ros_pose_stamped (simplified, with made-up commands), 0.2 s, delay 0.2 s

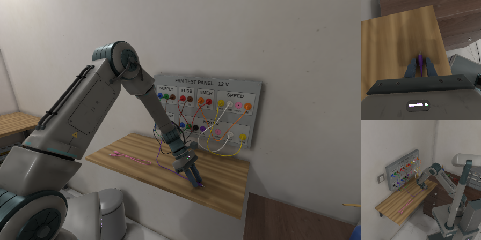R 533 161 16, 31 -51 -80, -86 -52 -1, 25. Base. Camera 212 -313 487, 42 84 -34, 90 -44 2
pose: {position: {x: 0.5334, y: 0.1610, z: 0.0157}, orientation: {x: 0.826, y: -0.468, z: 0.276, w: 0.151}}
gripper: {position: 0.0255}
base: {forward: 0.0000, left: 0.0000, turn_left: 0.000}

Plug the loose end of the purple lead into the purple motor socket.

pose: {position: {x: 0.5335, y: 0.1612, z: 0.0136}, orientation: {x: 0.826, y: -0.468, z: 0.276, w: 0.150}}
gripper: {position: 0.0003}
base: {forward: -0.0002, left: 0.0000, turn_left: 0.000}
